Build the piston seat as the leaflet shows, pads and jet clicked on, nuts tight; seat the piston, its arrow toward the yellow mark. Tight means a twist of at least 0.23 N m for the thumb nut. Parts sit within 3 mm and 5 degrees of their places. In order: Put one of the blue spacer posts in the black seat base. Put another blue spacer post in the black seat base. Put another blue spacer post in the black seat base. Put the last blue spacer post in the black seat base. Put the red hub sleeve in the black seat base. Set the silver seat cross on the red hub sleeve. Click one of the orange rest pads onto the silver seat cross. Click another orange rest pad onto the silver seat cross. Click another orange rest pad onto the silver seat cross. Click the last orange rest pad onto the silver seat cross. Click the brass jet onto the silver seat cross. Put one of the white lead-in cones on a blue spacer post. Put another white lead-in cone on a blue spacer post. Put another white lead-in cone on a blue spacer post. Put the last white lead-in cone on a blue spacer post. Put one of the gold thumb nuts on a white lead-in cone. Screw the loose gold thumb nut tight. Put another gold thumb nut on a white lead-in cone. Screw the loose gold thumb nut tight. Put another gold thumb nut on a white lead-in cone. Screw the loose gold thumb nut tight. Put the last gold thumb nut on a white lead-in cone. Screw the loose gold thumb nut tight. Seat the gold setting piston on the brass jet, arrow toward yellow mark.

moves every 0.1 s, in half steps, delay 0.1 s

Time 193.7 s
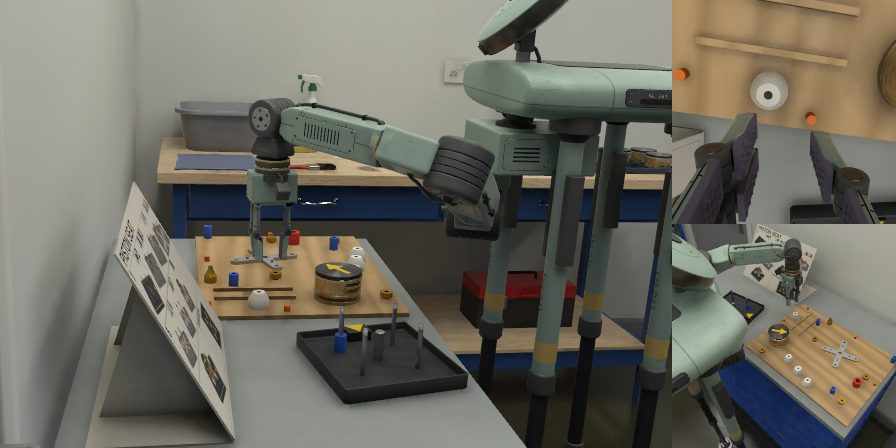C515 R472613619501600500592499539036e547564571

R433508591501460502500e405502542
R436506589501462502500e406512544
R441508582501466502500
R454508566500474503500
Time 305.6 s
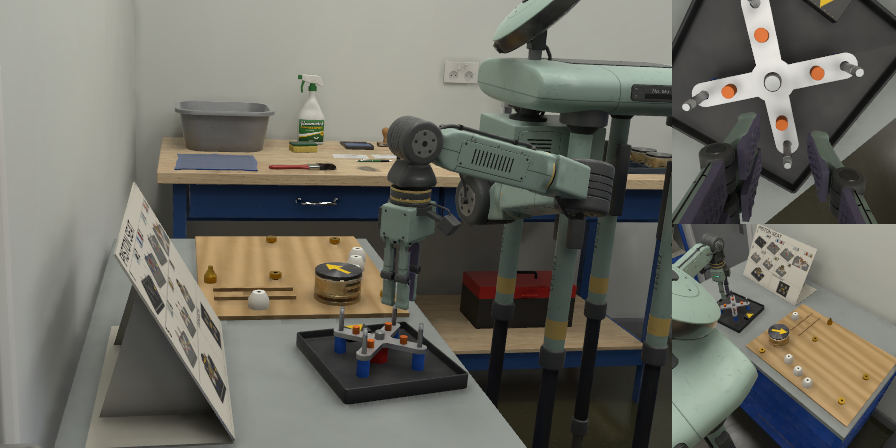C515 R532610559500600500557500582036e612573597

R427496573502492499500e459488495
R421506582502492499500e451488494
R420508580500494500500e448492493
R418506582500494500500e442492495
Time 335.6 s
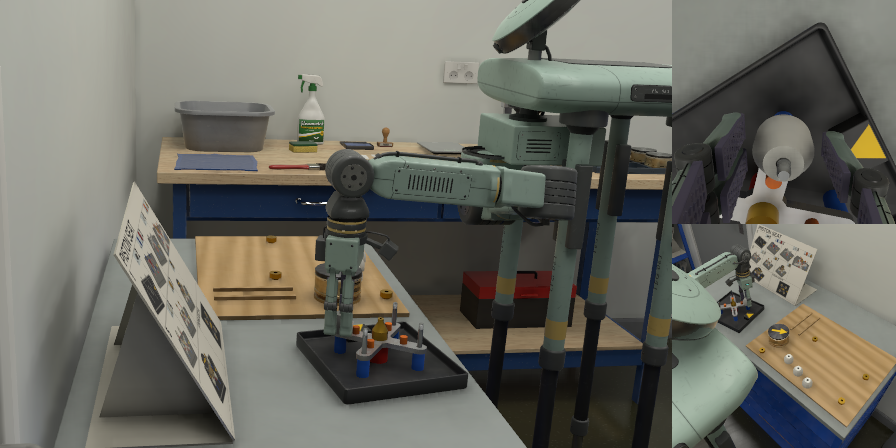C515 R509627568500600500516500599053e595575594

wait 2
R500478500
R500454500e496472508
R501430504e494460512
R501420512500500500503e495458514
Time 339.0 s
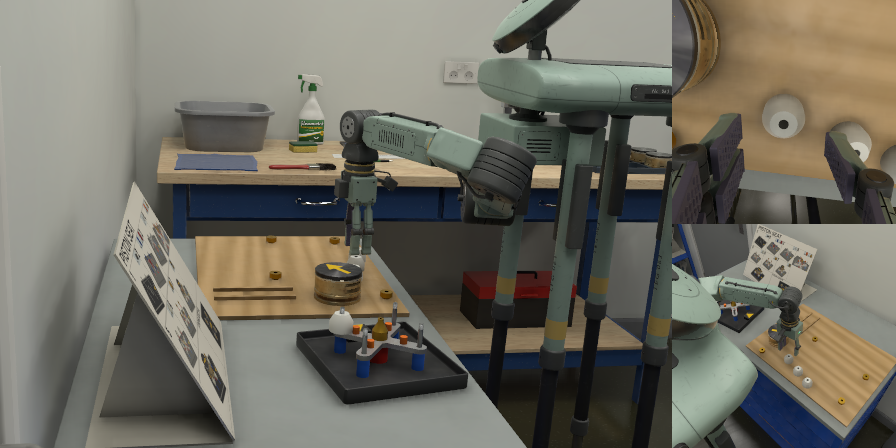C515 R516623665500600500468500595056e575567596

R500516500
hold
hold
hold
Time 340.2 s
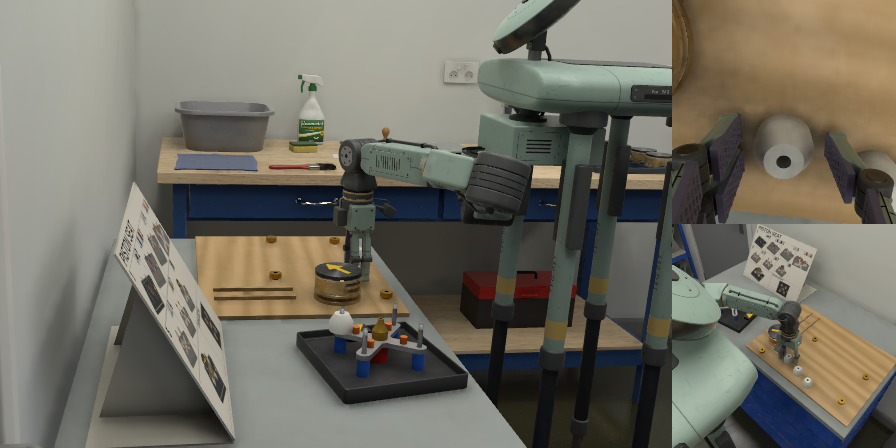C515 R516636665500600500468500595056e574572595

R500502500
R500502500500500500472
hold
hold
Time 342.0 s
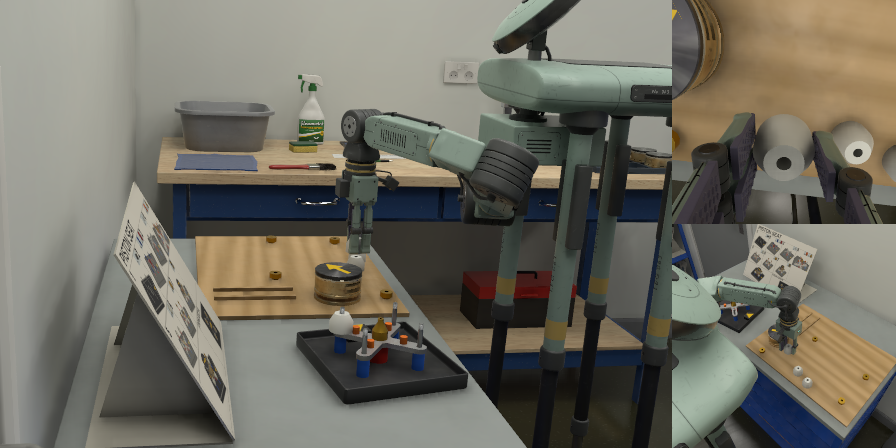C515 R517617661500600500467500594038e581566596

R513474402500480500500
R516488389500478500500e583528492
R515492385499478498500e579522497
R517494387497480500500e579498510
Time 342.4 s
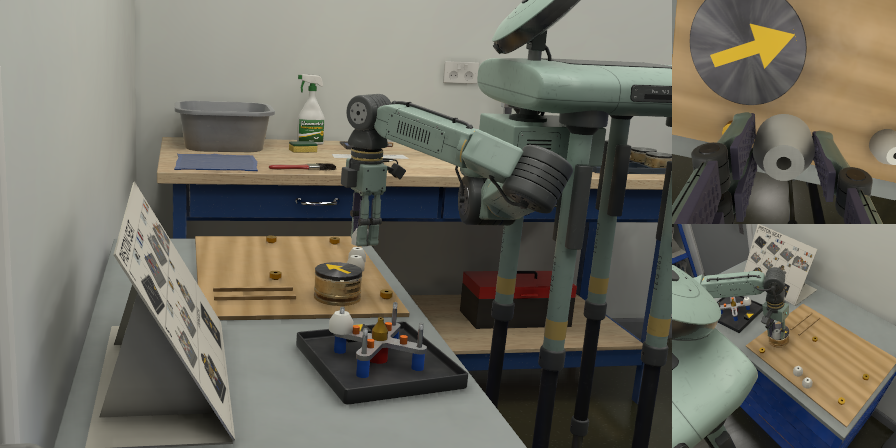C515 R520611641500600501455499589038e597571595

R517494387497480500500e575484518
R517492384497480500500e563488516
R516492382500478500500e547504510
R515492385500480500500e534510505
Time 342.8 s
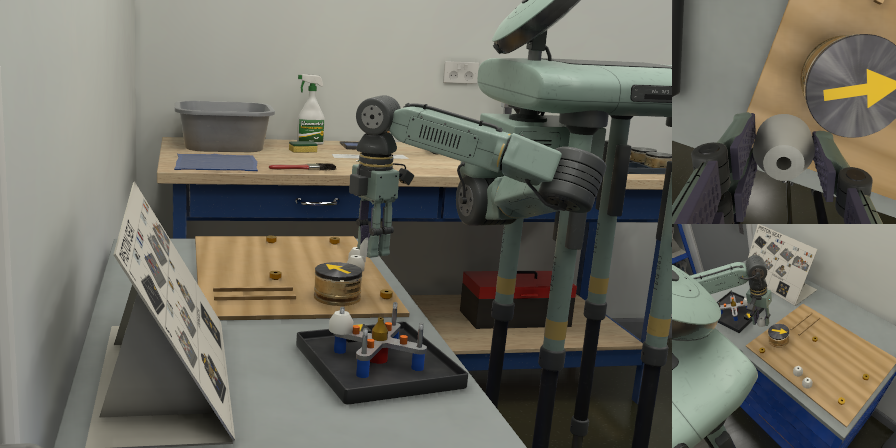C515 R523609618500600500443500582038e610570598

R517494387497480500500e525510504
R517492384497480500500e520506503
R515494388497480500500e514486509
R514492391497480500500e511468515
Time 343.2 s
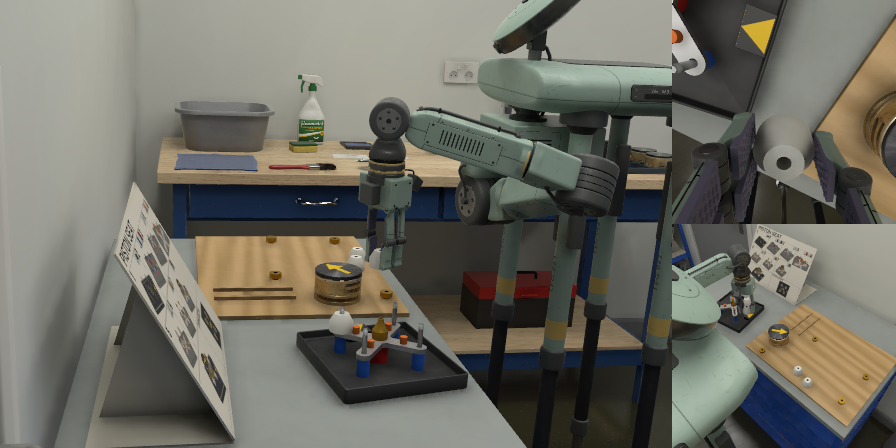C515 R527608595500600501432499573038e614571599

R513492399497482500500e504476509
R511494423498486501500e497492502
R507498445498490501500
R503500473
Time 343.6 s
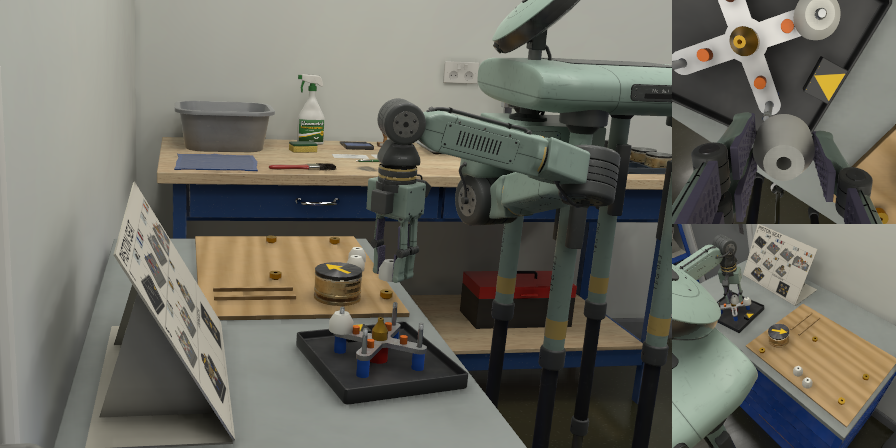C515 R530607576500600501423499564038e614568600

R500498490
hold
R498500501
hold
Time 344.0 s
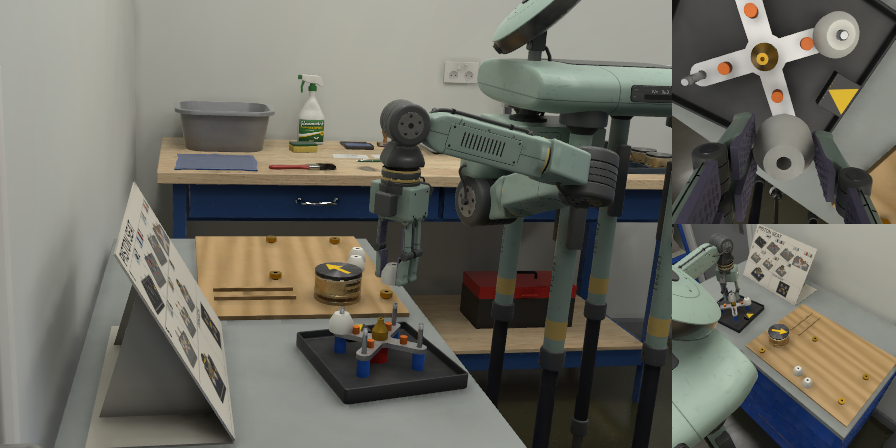C515 R530606574500600500423500563038e614568600

hold
hold
R498500501
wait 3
R504512505
R509526509
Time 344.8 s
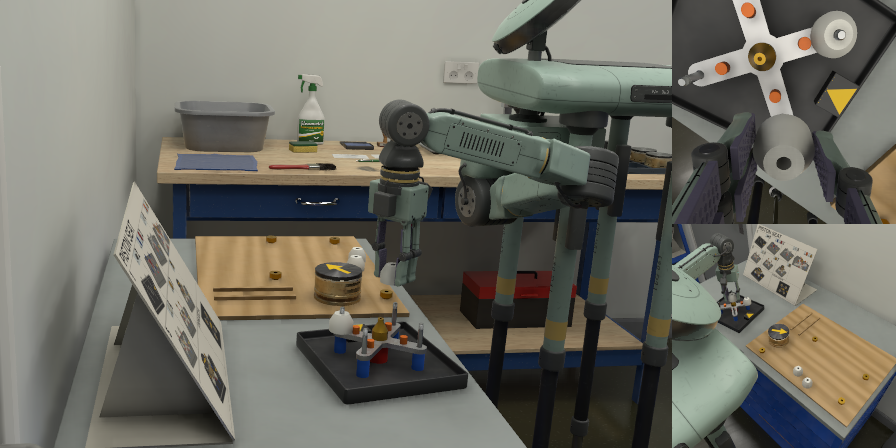C515 R530607574500600500423500564038e614568600

R510538510
R511542509
R506536505e513510501
R502524503e504506499
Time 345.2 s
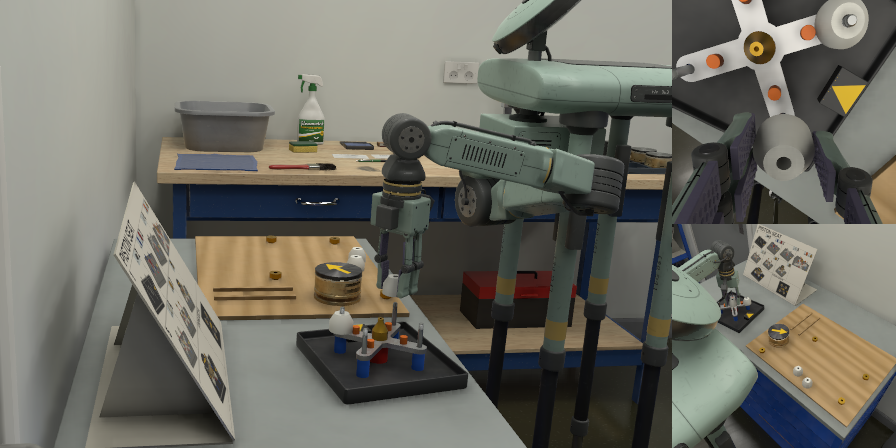C515 R531613576500600500423500564038e617572599

R501516502e502504499
R500516500
hold
R500504500
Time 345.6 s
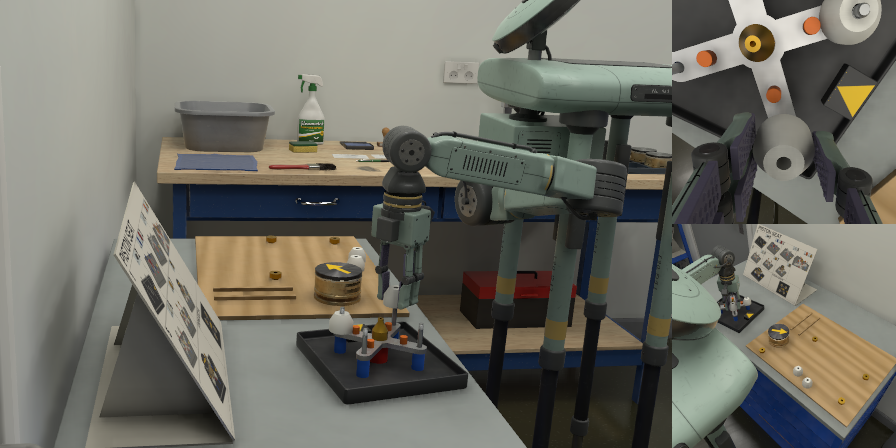C515 R532618577500600500423500564038e618573599

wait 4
R502498499
hold
hold
hold
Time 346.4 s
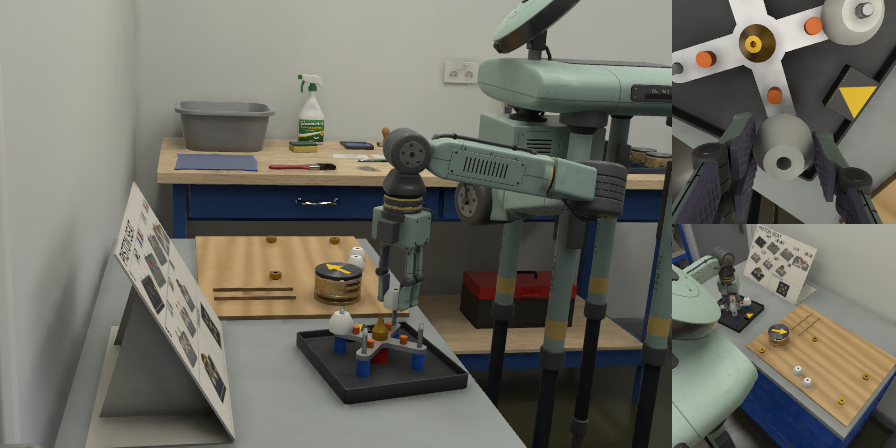C515 R532618577500600500423500564038e618573599

R500516500
R500532500
R500540500
R500534500
R500522500
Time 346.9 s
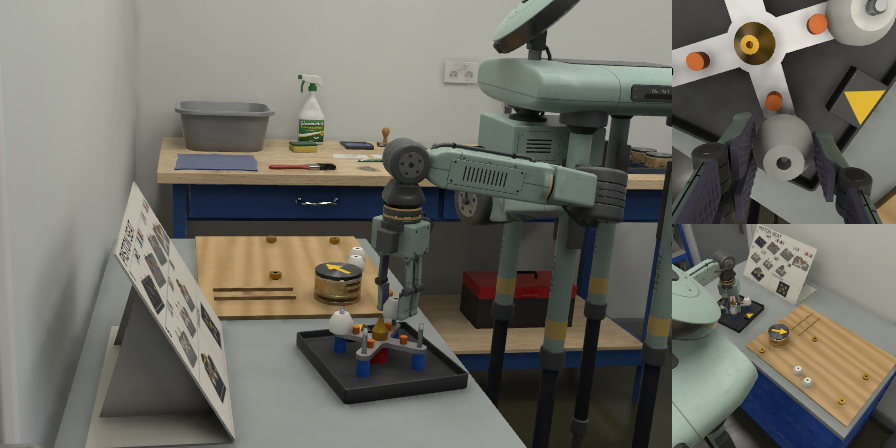C515 R532624576500600500423500564038e619577599

R500514500500500500515
R500506500
hold
hold
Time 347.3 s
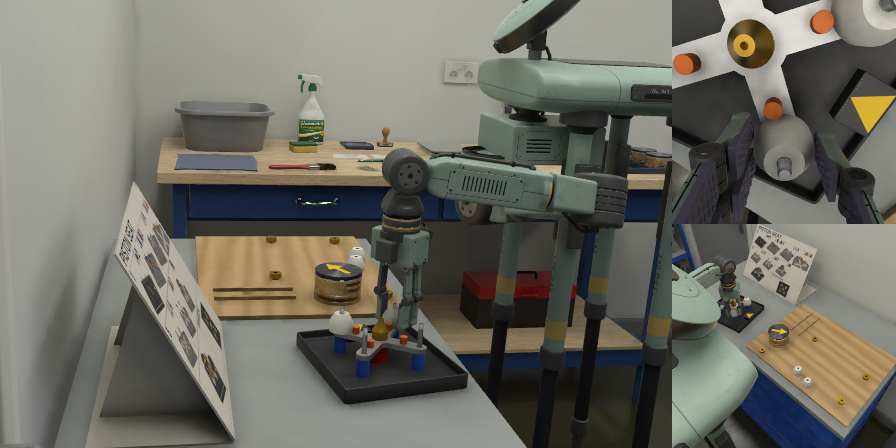C515 R532627576500600500423500563044e619578598

hold
hold
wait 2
R500480500e498484504
R500458500e495470506
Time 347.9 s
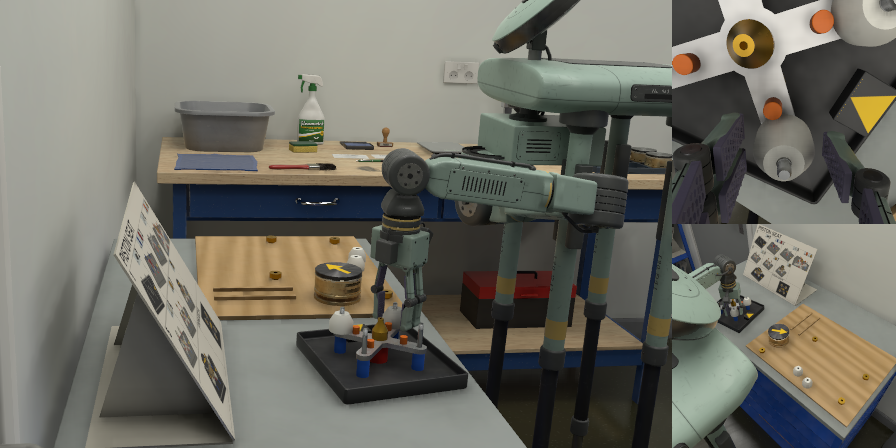C515 R532627576500600500423500563053e619578598

R500432503
R499418508500500500503
R496432528500502500503
R493454552500504500500
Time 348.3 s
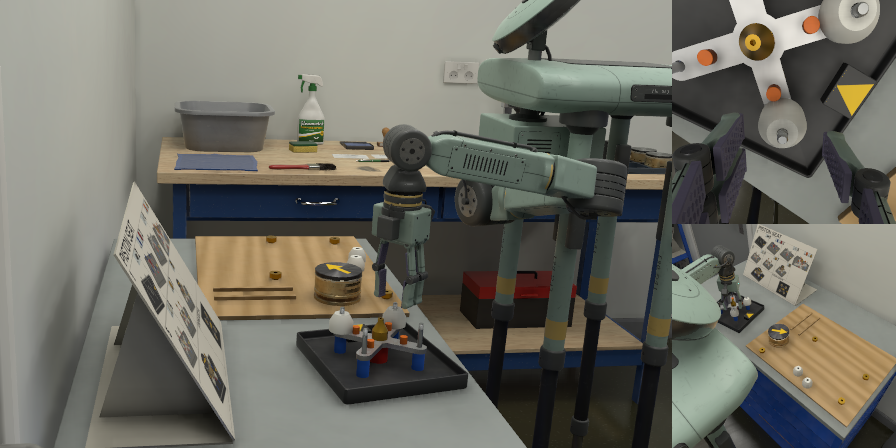C515 R532615577500600500423500564054e618572600

R490484581502508499500e500480507
R487498601502508499500e502484506
R487506611500510500500e498488504
R486508614500510500500e491488501
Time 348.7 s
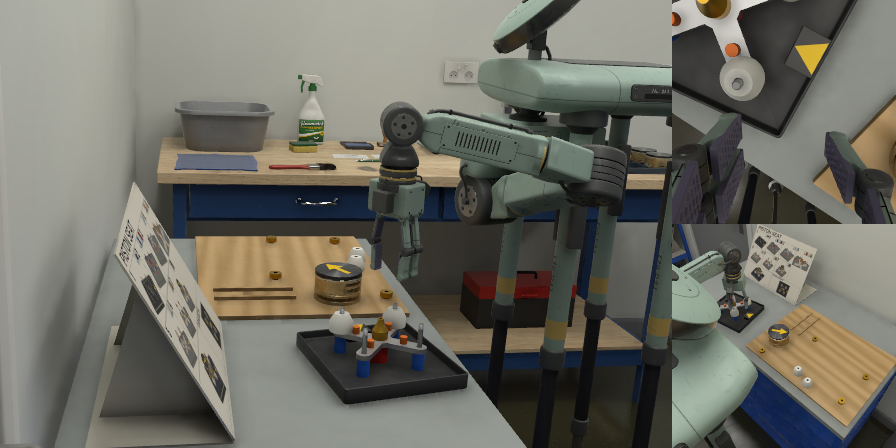C515 R530609592500600500426500567057e617567601

R486508614502510499500e486484501
R486508614503510500500e477484499
R485508612503510500500e470484497
R485508615503510500500e460480497
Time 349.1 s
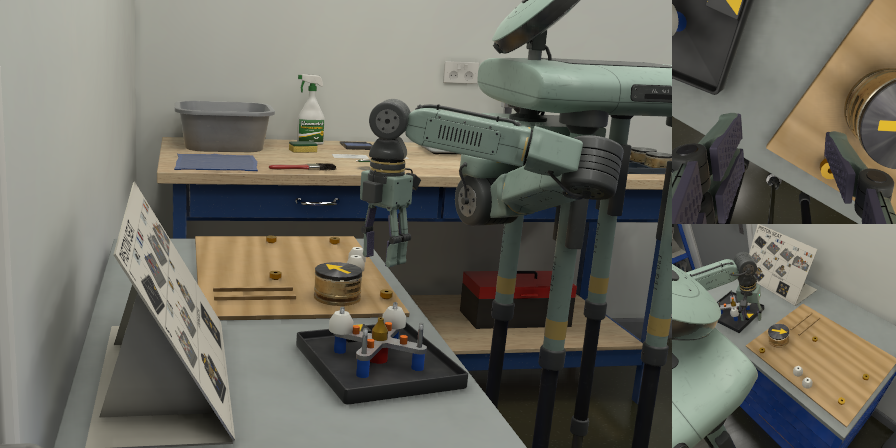C515 R526611618500600499431501573057e613563601

R485508615503510500500e445496488
R486508614503510500500e433508482
R485508615503510500500e419504484
R485508615502510499500e405504485
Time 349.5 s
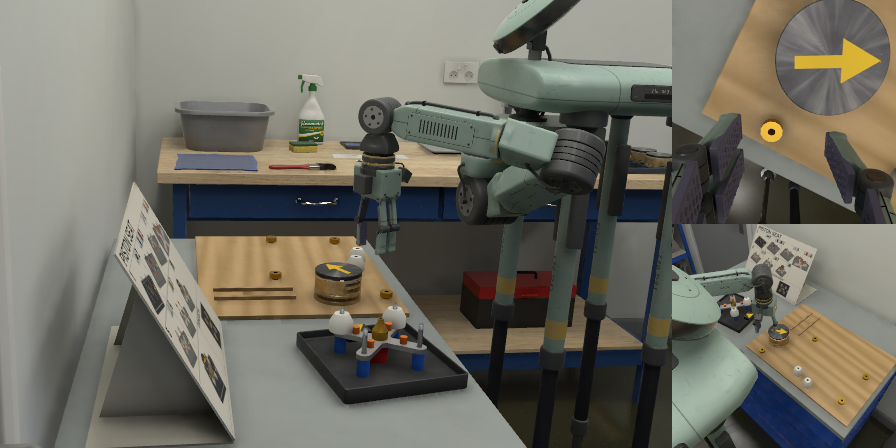C515 R523612641500600499436501577057e600562599

R485508615500510500500e395500492
R485510615503510500500e382510497
R486512614503512500500e379506507
R487516608503512500500e372516514
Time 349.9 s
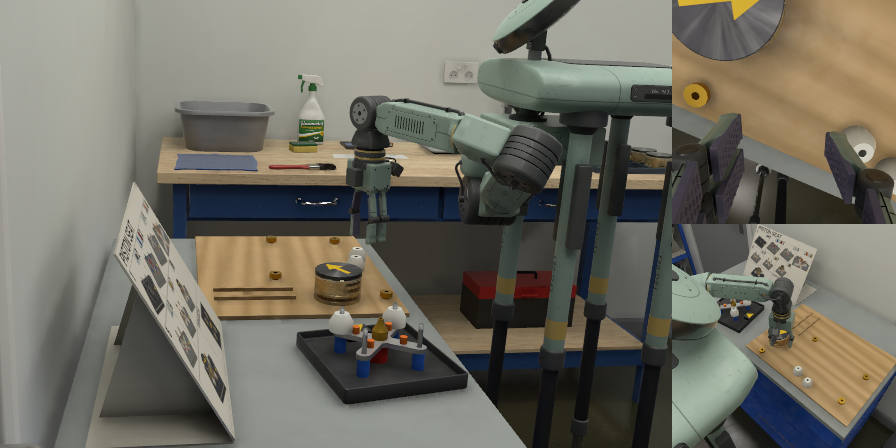C515 R520614662500600499441501581057e583562598

R489536590500508500500e391514517
R491554566e412528512
R496556535503502500500e441546504
R499546516e468546494
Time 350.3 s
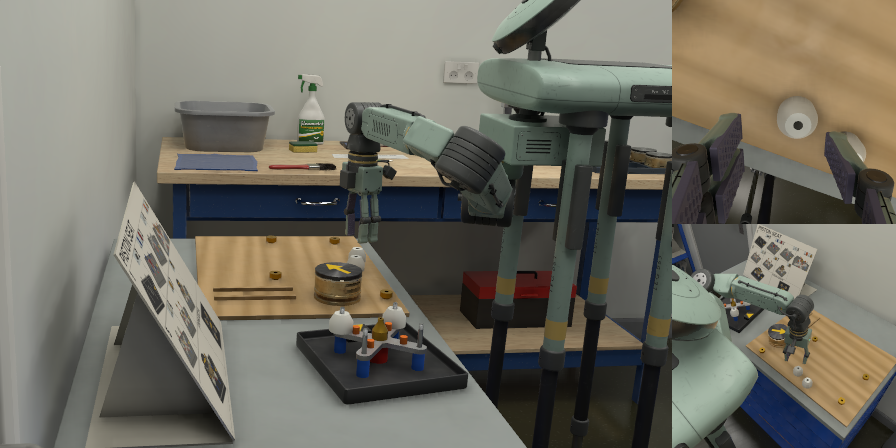C515 R518622681500600499446501584057e557567601

R500526503
hold
hold
R498512501
